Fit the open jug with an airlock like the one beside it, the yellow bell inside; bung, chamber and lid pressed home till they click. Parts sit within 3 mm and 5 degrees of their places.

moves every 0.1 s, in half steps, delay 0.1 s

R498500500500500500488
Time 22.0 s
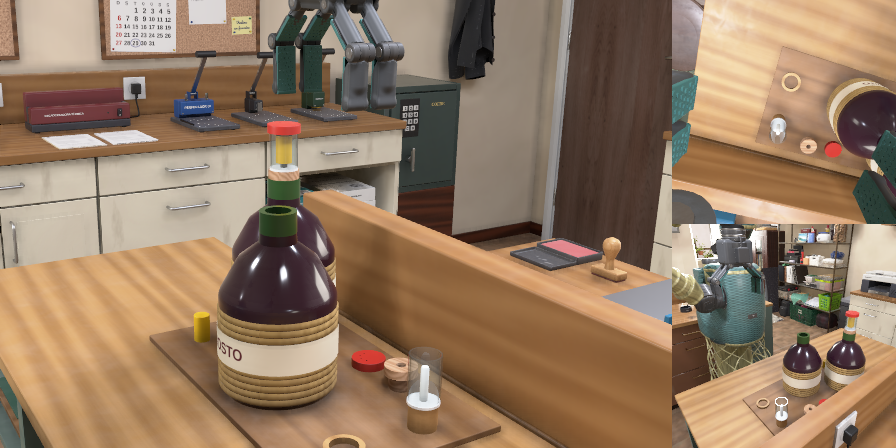C516 R497530447500600499447500585112e449485338

R503508510
R511524527500500500475
R520546548
R529564567500500500489e532506558
R534576576e539512568
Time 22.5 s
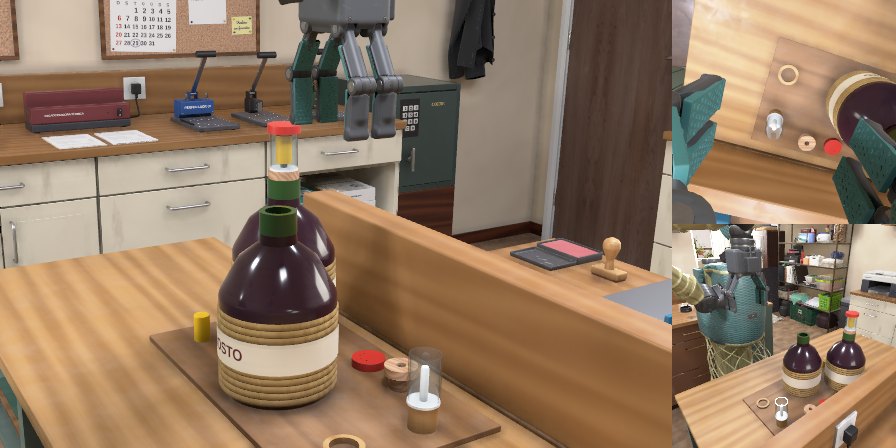C516 R500537454499600499447500585084e451485343

R536582578500500500487e540516574
R534586578e538518574
R532588577502500498500e538522574
R532588575e535526572
R533592572e535532572
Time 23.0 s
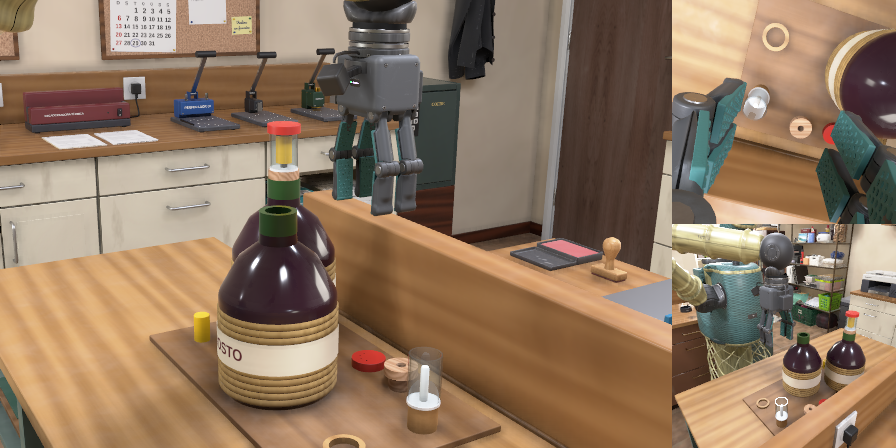C516 R511563477500600499447501585063e464491368

R531596569502498500500e533536572
R529598567e531540569
R526600559e530544565
R523606554502500498500e530546559
R517608542e526546549
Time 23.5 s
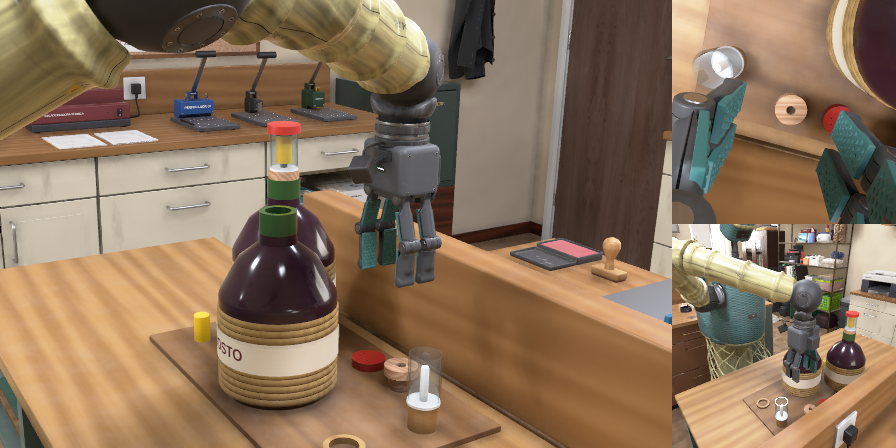C516 R519590494499600499447500585063e473502388

R512608531e523548541
R508592517e519542526
R503568508
R500538502
R498514500
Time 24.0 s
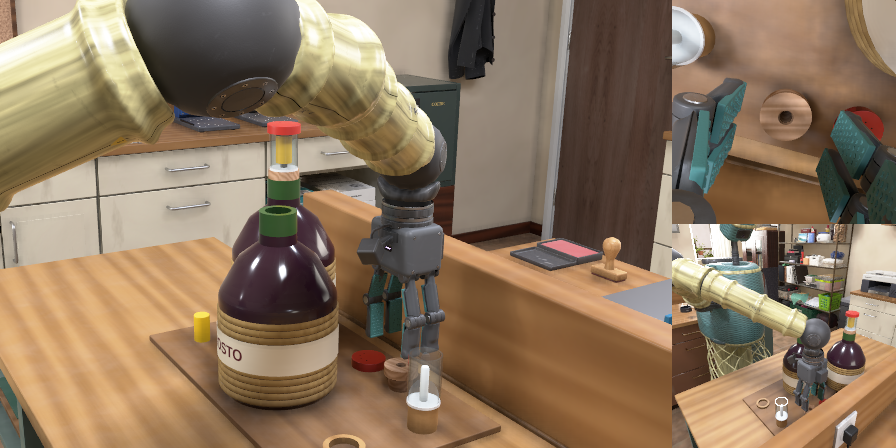C516 R521611498500600499447500585063e477511395

hold
hold
R500502500
R501514504
R503528508
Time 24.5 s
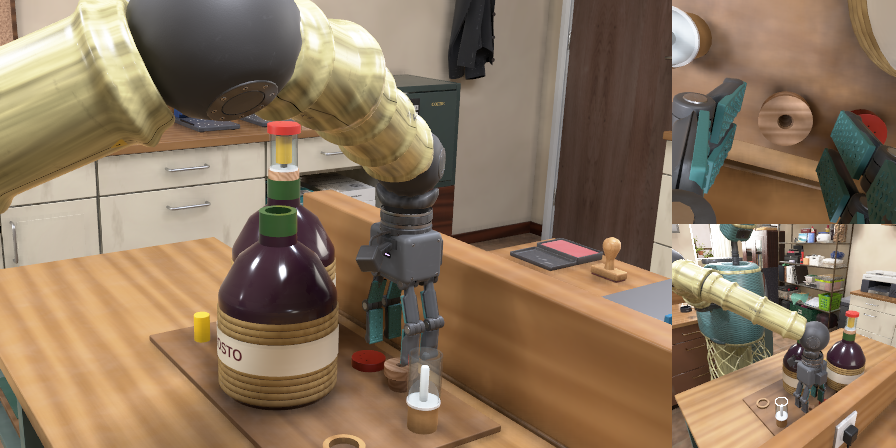C516 R521613498500600500447500585063e478512396

R503534508
R501530504
R498518500
hold
hold
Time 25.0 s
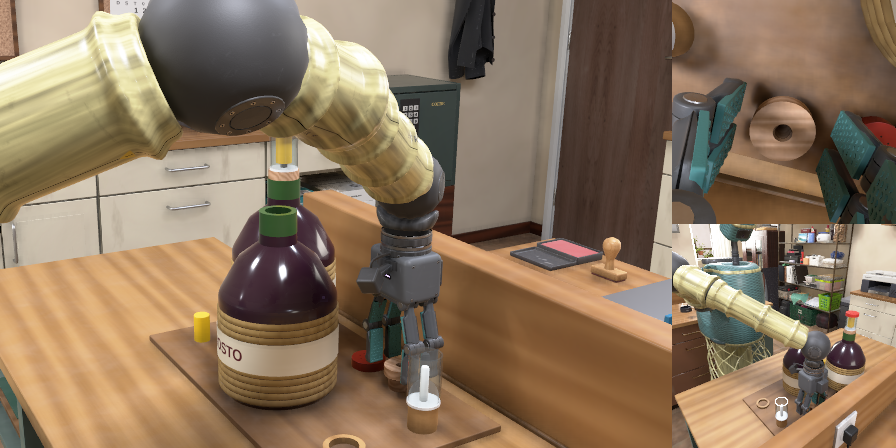C516 R521620499500600500447500585063e479514398

R500500500500500500460
R500500500500500500460e503506494
R500500500500500500460
R500498500500500500460
R500498500500500500490
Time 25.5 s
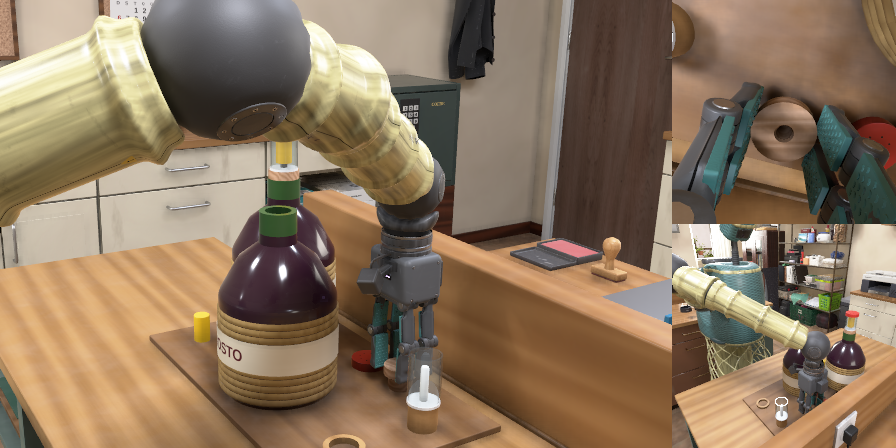C516 R521620499500600500447500585041e479515397

R498498500500500500490
R498500500500500500490
hold
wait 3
R500476500
R500450500
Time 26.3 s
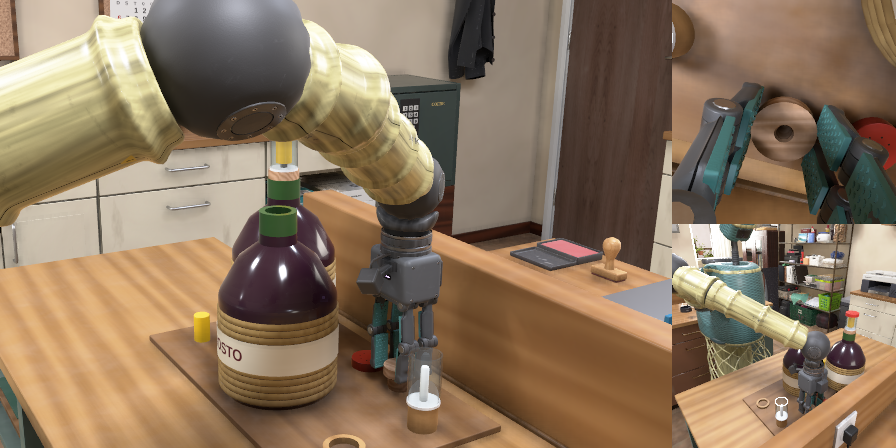C516 R521618499500600500447500585041e479514397

R498420500e486468486
R496398501e482462482
R492384501e478454483
R488382502e476452485
R480382501500500500500e474450487
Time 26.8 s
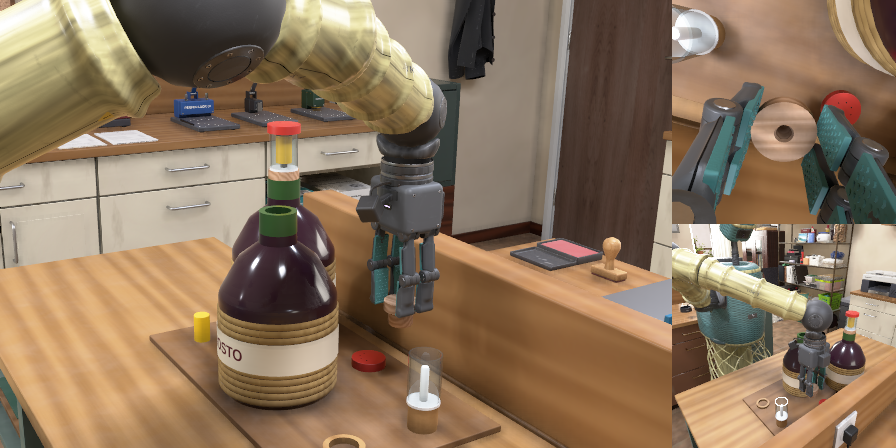C516 R520591499500600500447500585041e473503393

R470386502e470450486
R456392502e468450486
R442398501e468450484
R428410501e467450482
R413422501e465452480
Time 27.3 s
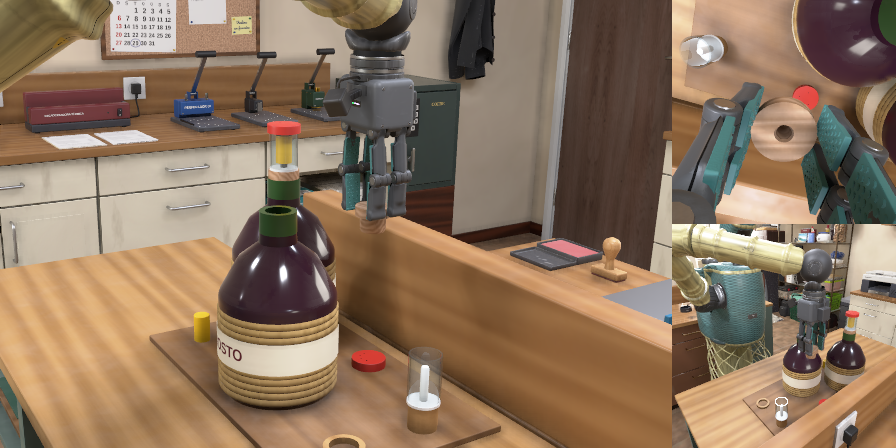C516 R507562499501600500447500585041e465489388

R405428502e463454480
R405436502e466458484
R415464501e474468487
R432498501e485482492
R460526501e498498496
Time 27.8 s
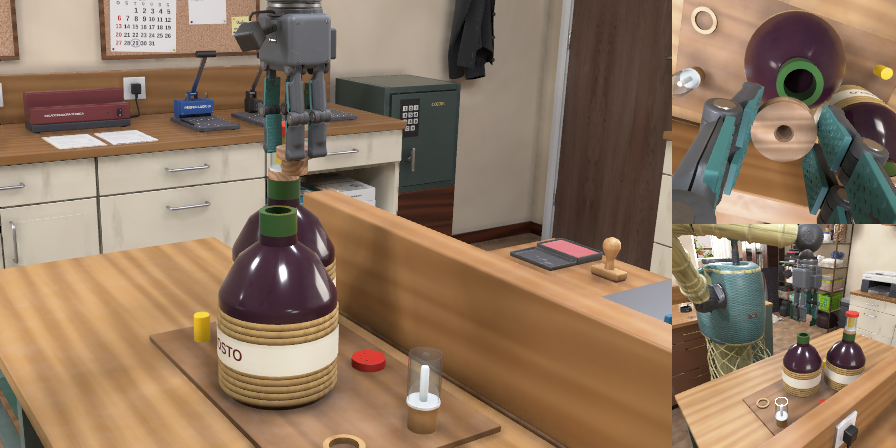C516 R485549500501600500447500585041e457480384

R484538502e506508501
R496528501
R498510500
hold
hold
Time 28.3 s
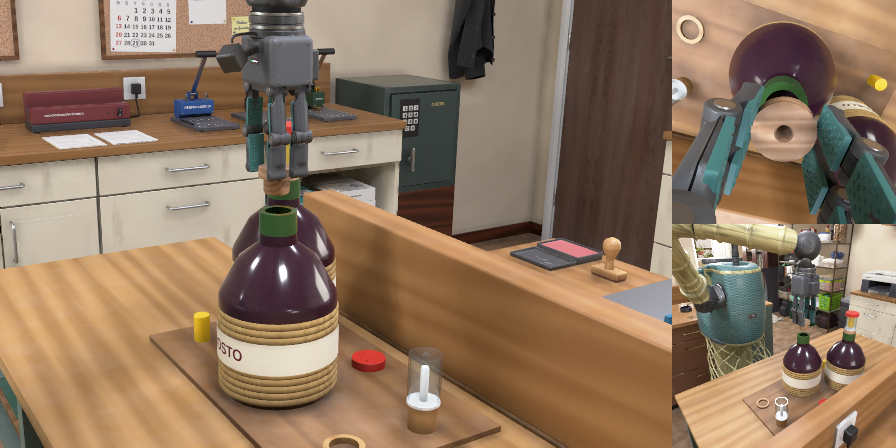C516 R481555500500600500447500585040e457480383

R502512500
R502524500
R500524500
R500522500
R500520500
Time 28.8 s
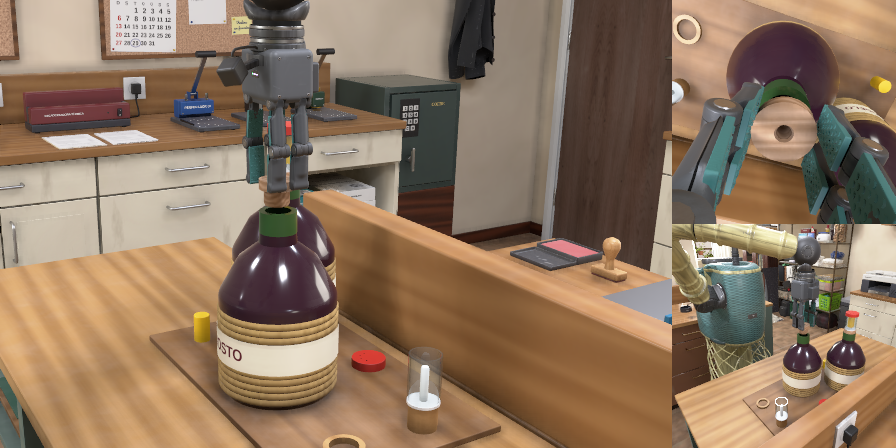C516 R481560500500600500447500585040e458481384

R500520500
R498524500e508510501
R498528500e510512501
R498518500e506508501
hold
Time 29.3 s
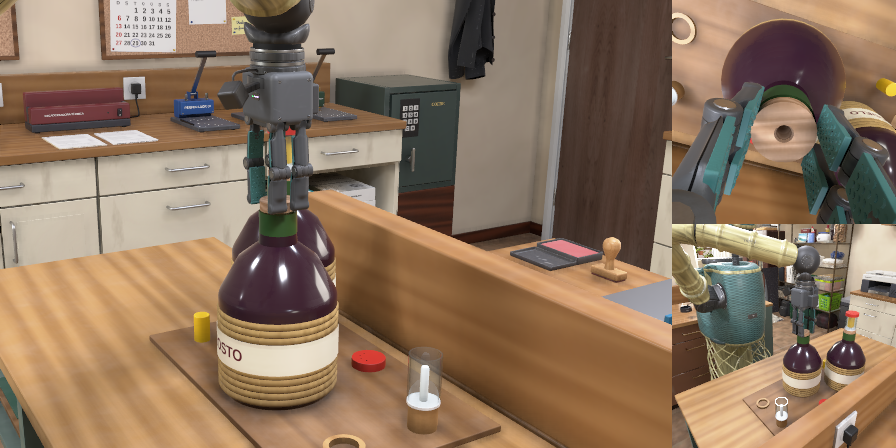C516 R482566500500600500447500585040e460483384

hold
R498502500500500500515
hold
hold
hold
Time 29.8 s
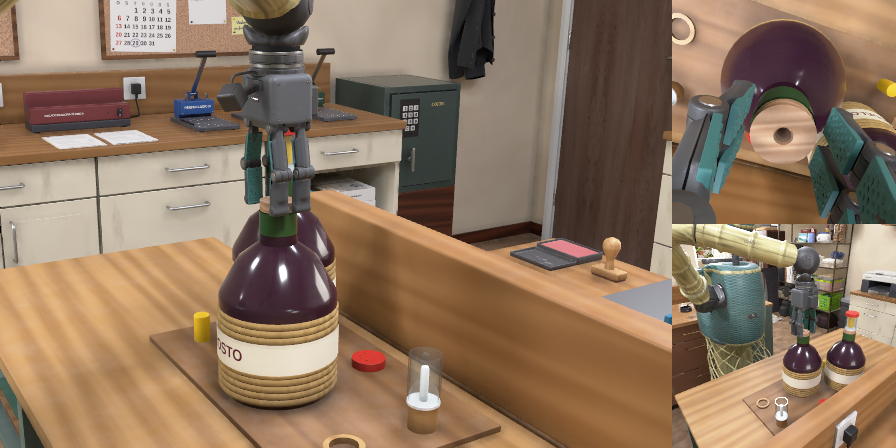C516 R481566500501600500447500585056e460483384

R500490500
R500476500
R498472500
R498480502
R500492502
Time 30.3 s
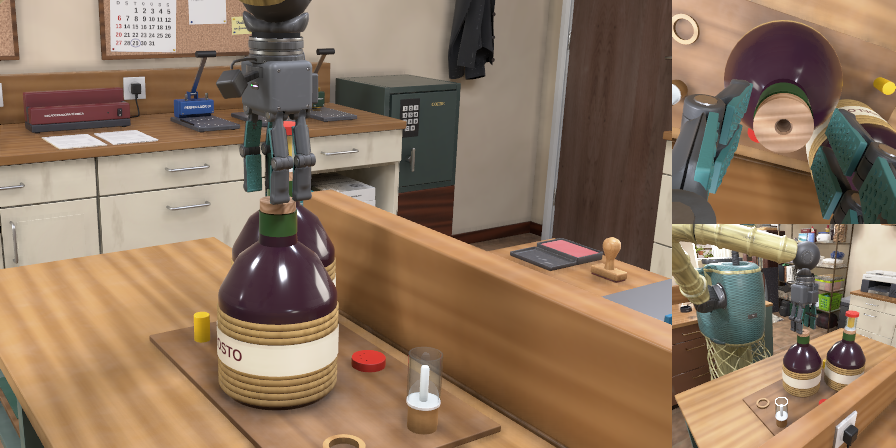C516 R481562499500600500447500585055e459482384

hold
R500500500498500500469
hold
R500500500500500500500
R500500500
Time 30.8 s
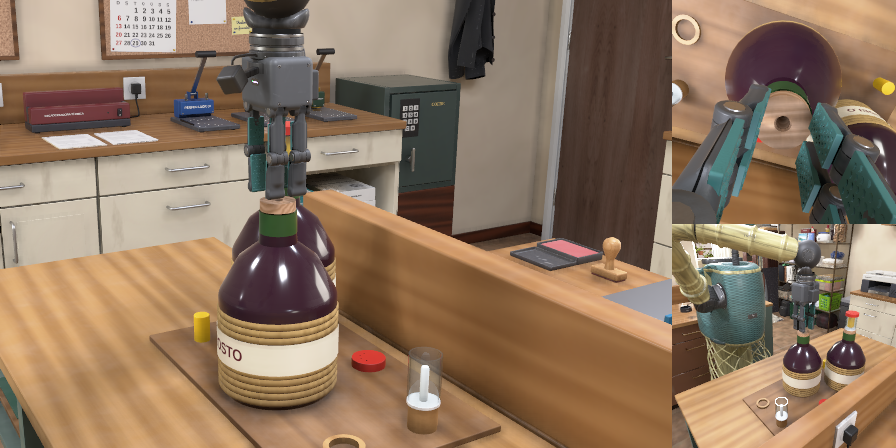C516 R482561500500600500447500585023e458481384

R500500500
R500510500
R498520500
R500522500e510512501
R500522500
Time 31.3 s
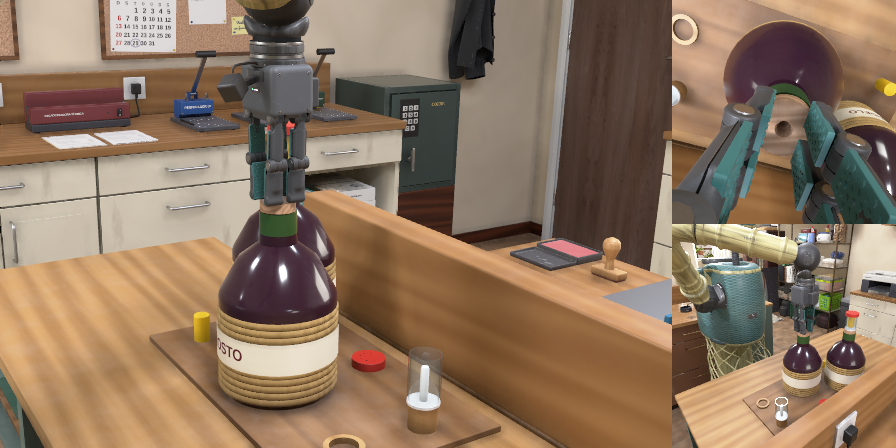C516 R482563499501600500447500585024e459482384

R500536502
R500546502
R500546502
R500544500
R500530500
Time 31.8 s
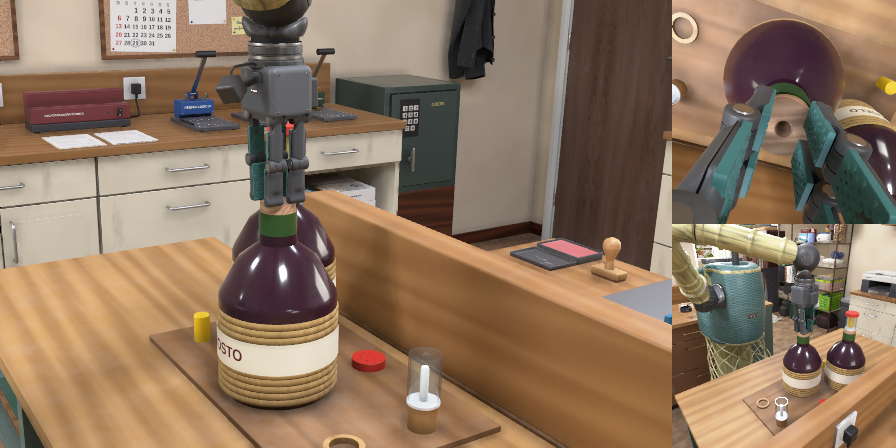C516 R482564500501600500447500585025e459482385

R500514500
R500500500
R500488500e499500496
R498484500
R498490500
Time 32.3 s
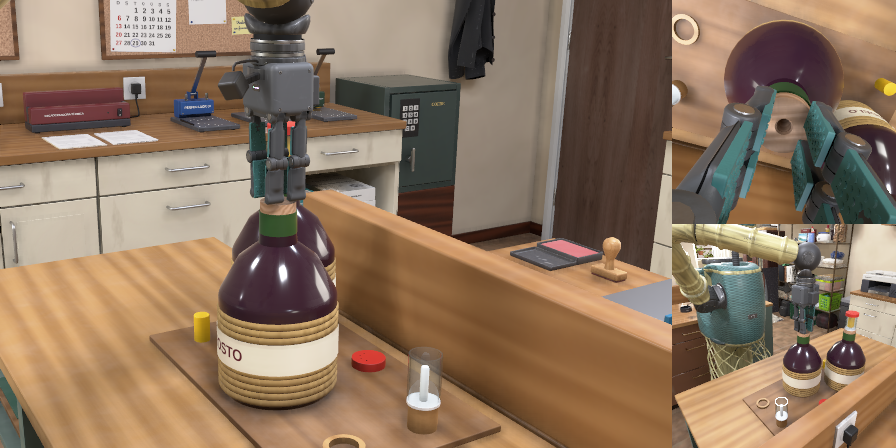C516 R482562500500600500447500585024e459482384

hold
hold
R507482495500500500510
R521466487500500500521
R549478472e509510477
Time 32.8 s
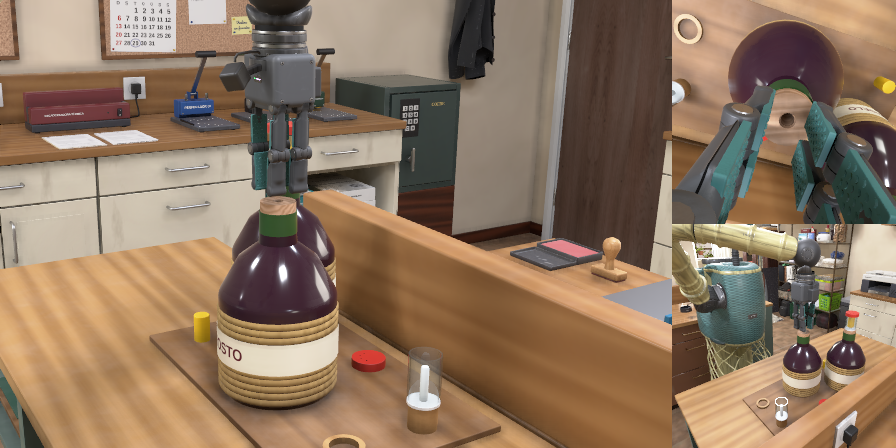C516 R483559499500600500447500585032e458482384

R579502456500500500514e520526467
R600524445e526534464
R602536445e526538466
R598546445e526540470
R592556448e527542474
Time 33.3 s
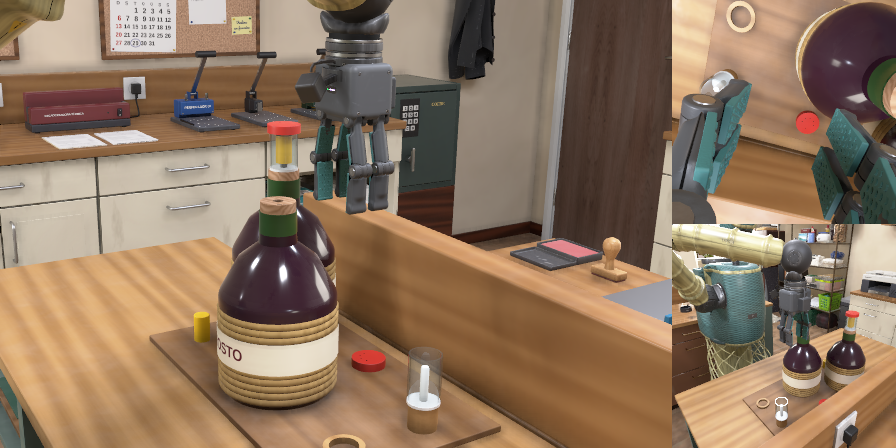C516 R506563486500600500447500585057e463488376

R585572453e528544480
R572588461e528548486
R551600473e527548492
R532604484e524542499
R513586492e518532502
